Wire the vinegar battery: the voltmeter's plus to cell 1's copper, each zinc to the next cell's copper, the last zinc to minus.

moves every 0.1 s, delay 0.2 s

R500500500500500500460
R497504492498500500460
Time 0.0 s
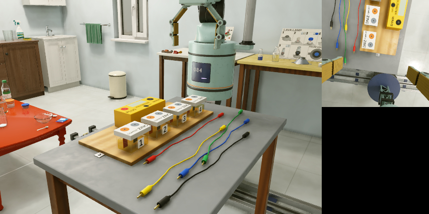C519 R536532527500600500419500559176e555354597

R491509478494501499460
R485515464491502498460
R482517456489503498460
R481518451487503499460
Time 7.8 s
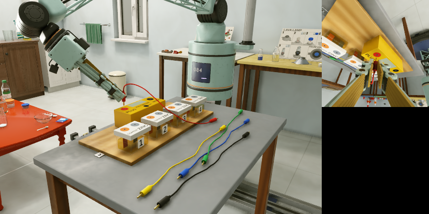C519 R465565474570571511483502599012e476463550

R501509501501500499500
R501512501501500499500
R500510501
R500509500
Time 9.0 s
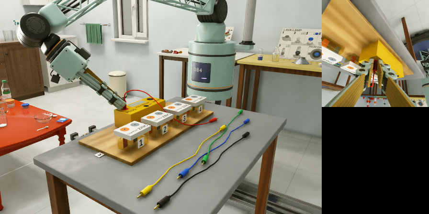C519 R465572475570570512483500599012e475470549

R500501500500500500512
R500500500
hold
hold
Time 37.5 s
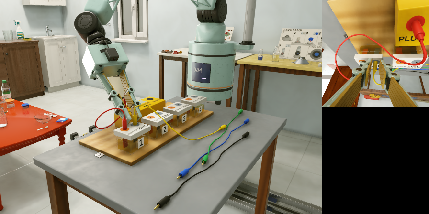C519 R479572444544571444578501562024e490426556

R498494506499495501500
R498488511498489501500
R503486515497485501500
R510489516497482501506
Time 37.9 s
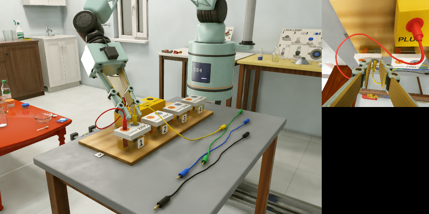C519 R479569446547571447573503568024e489425557

R518492516498480501500
R523494515499480501500
R527497514500480501500
R530498513500479501500
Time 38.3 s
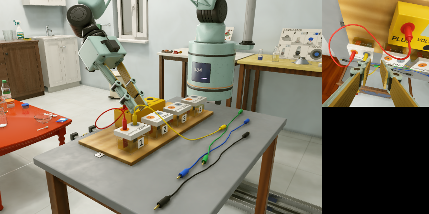C519 R484566452556570456556507583030e488425557

R533500513500479501500
R535501512501480500500
R536501512501480500500
R537503511501479500500
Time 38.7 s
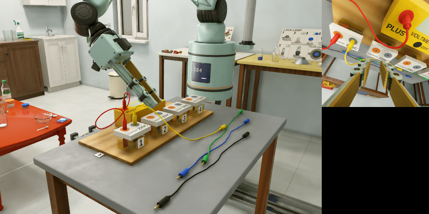C519 R498565458565572475527509596030e493427552

R539503510501479500500
R540503510502480500500
R541504511502480500500
R541505510502480500500
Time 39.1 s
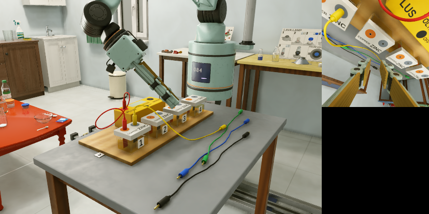C519 R514566463569572496498508600030e502430545

R541506509502480500500
R541505509503480500500
R540504509503480500500
R540505510503480500500
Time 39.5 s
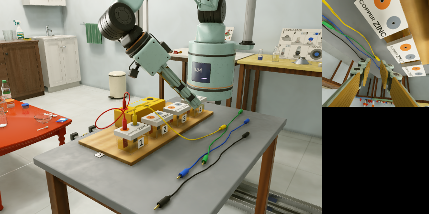C519 R531568467566573517470506595030e514433537

R538507509503480500500
R535508508503480500500
R529511506502480500500
R523513505502481499500
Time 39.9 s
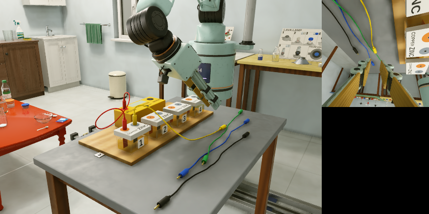C519 R547571470558573537444502583030e528439529

R516515502503483499500
R509514500503486500500
R504509500502492500500
hold
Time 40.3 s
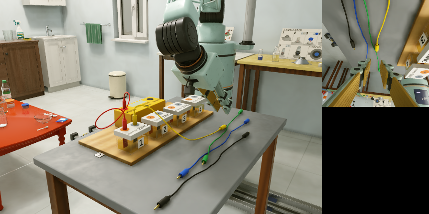C519 R554576471547571553425500566030e539450522

hold
R500500500
hold
R500501500
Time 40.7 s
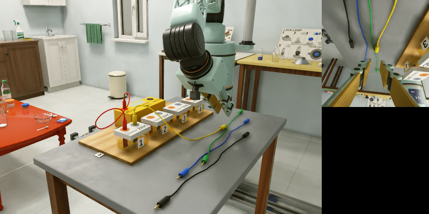C519 R555577472546570554424500564030e540452521

hold
hold
hold
R500513499499500500489
R500525499
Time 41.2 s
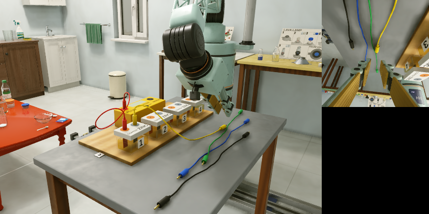C519 R555577472546570554424500565030e540452521

R500530500
R500525501
R500517500
R500511500
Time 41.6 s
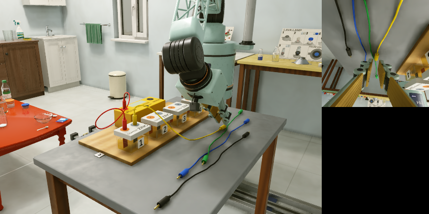C519 R555588472546570554424500564019e539460520

hold
hold
hold
R500501500500500500481
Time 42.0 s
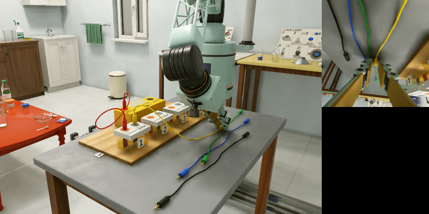C519 R555590472546571554424500565019e539462519

hold
hold
hold
hold
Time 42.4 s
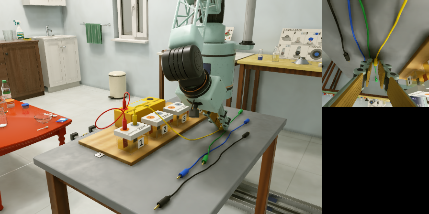C519 R555590472546571554424501565019e539462519

hold
hold
hold
hold
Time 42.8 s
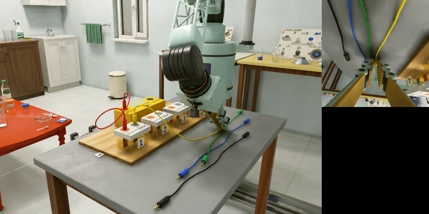C519 R555590471546571554424501565012e539462519

hold
R499491500496500503500
R497482501491499506500
R493473500486498509500
R488473498483497511500
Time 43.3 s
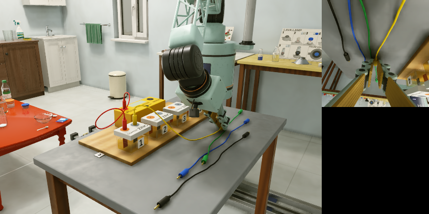C519 R555588471545573552424501565012e540453521

R484473497483497511500
R481476496483497511500
R477478495484497511500
R475479495484497510500
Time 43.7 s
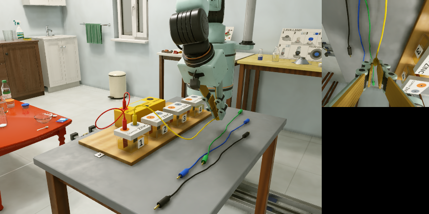C519 R550579471534587536422505562012e542430529

R472480494483497510500
R471481494483498511500
R470481494484498511500
R469482493484497511500
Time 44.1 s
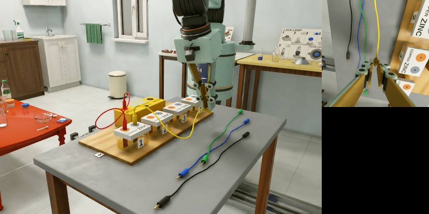C519 R538570469519597512418509556012e543404543

R468484493484497511500
R468486494484498511500
R467489494484498511500
R466492494484497511500
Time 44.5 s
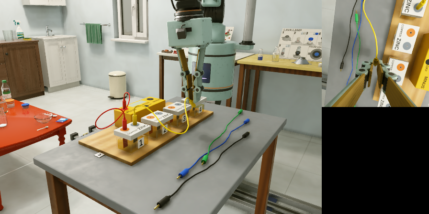C519 R527563466507599492415510552012e543394552

R466495494484497511500
R466497494484498511500
R468500494483498511500
R471503495483497511500
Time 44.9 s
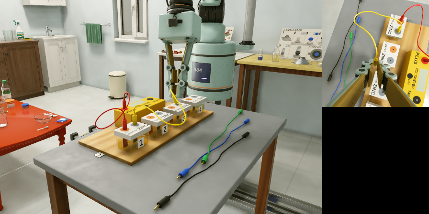C519 R511559464492594467411508545012e539385560

R474507496483497511500
R474512497484497510500
R484516497486497510500
R492517498489498508500
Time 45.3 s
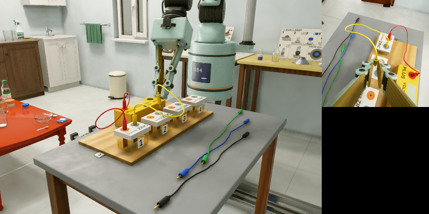C519 R499560461480581445408505540012e534388559

R496512499493499505500
hold
hold
hold
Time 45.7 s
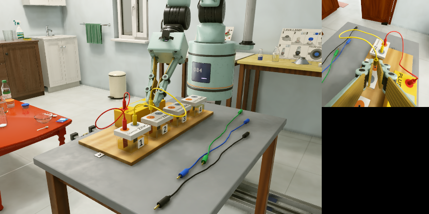C519 R496565461475571434407501536012e532395555

hold
hold
hold
hold
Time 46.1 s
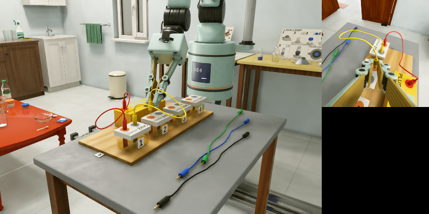C519 R496565461475571434407501537012e532395555

hold
hold
hold
R501503500500500501500
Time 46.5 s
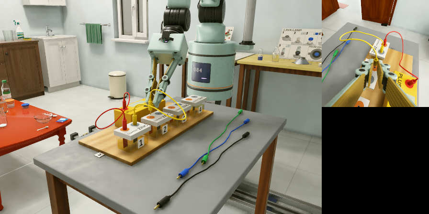C519 R496566461475571434407501537012e532395555

R501507500499500502500
R500510500
R500510501
R500508500
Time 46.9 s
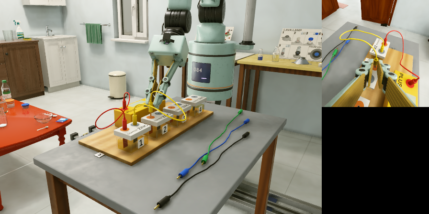C519 R496568461474570434407500537012e532397553

R500509500501500500500
R500511500
R500511500
R500511501502500499500
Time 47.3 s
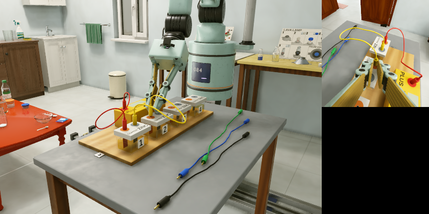C519 R496571461473570433407499536012e531399551

R500513500
hold
hold
hold
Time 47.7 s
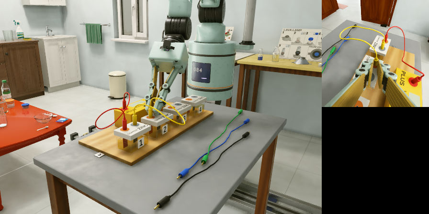C519 R496572461473569433407500537012e531401550

R500505500502500499500
R501501500500500500512
hold
R501500499
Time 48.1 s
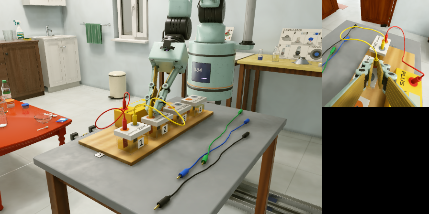C519 R496572461473569432407500537012e531401550

hold
R501498500
R508489506501502503500
R517479511501505506500
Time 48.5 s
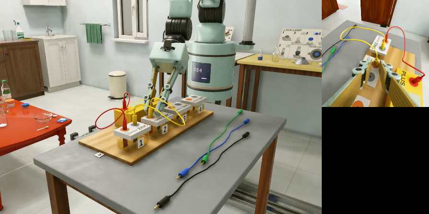C519 R496572461473569433407500537024e531401550

R531474503502506508500
R538477488502506508506
R543484474502504506500
R542490465501503504500
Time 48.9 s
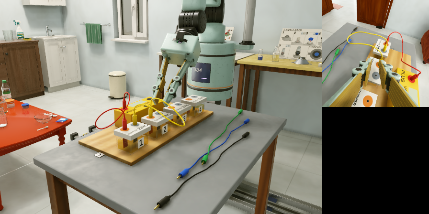C519 R507563461463567436410491542025e547394551

R538496459500501501500
R537500457
R532505456499499498500
R529511454499498496500
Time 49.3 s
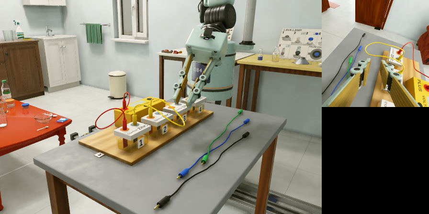C519 R523560445460567437411488544030e563396546

R521520455499497494500
R514529459499496493500
R507535470498496493500
R502533482498496494500
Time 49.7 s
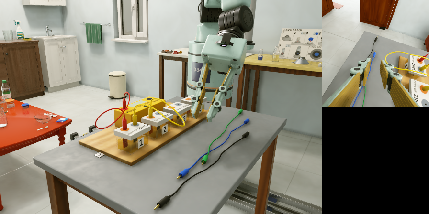C519 R533568426466570437410494543030e567407538

R500521493498497496500
hold
R499500500
hold
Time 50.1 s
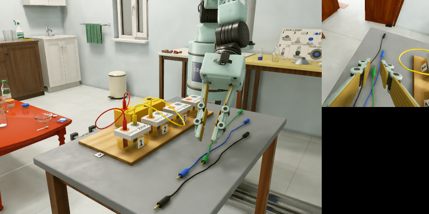C519 R534577421471571435409500540030e564415533

hold
hold
hold
R500499500
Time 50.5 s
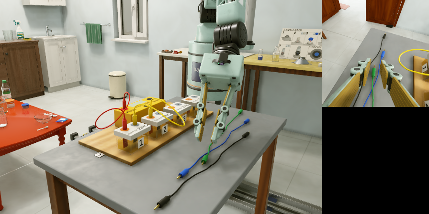C519 R534577421472570435408500540030e563415533

hold
hold
hold
R500513500500500500489
R500526501
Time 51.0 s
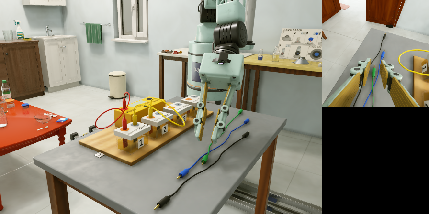C519 R534577421472570435408500540030e563414534

R500531500
R501524500
R501516500
R500512501
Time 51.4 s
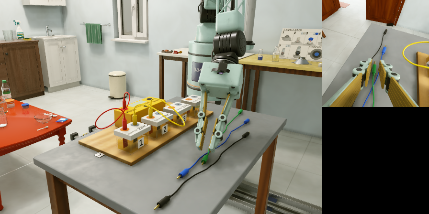C519 R534586421472570435408500540019e563422529

hold
hold
hold
R500501500501500500481
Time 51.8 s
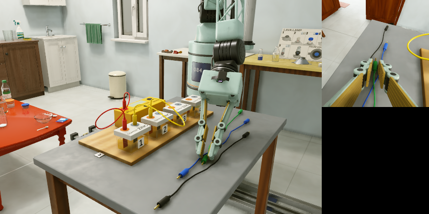C519 R534590421472570435408500540019e563425528

hold
hold
hold
R500500500
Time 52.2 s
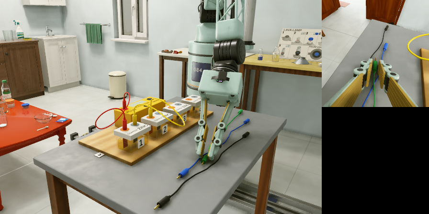C519 R534590421472571435408500540015e563425528

hold
R500499500500500499500
R500492500501503495500
R499484502502506490500
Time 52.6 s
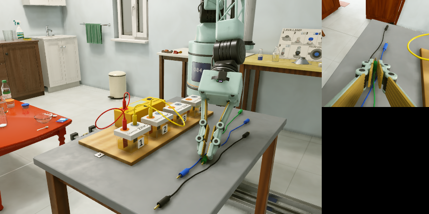C519 R534590421472571435408500540012e563424528

R497478505504508486500
R495478508505509484500
R493480512506509483500
R492481516506509483500
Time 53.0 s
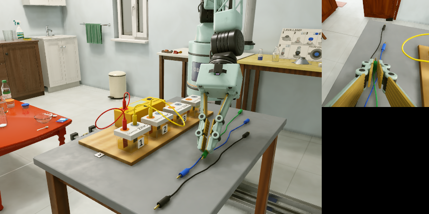C519 R534585422475575439412509547012e561418531

R491483519506510484500
R490485523507510484500
R489487525507510484500
R488489528507511484500
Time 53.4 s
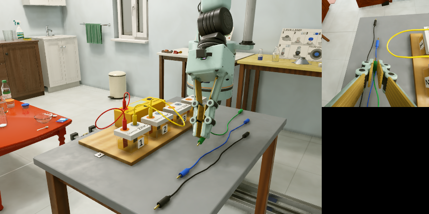C519 R530576430487585448426526562012e552406540

R489489527507511484500
R489489528507510484500
R488488527508510484500
R487487525508510484500
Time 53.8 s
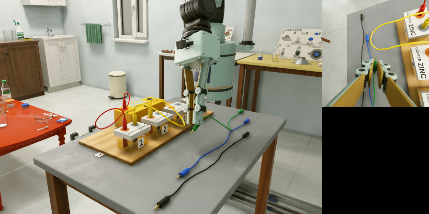C519 R526571441499590457444535575012e543400547

R486488523508510484500
R484488521508510484500
R482488520508511484500
R480489518508511484500
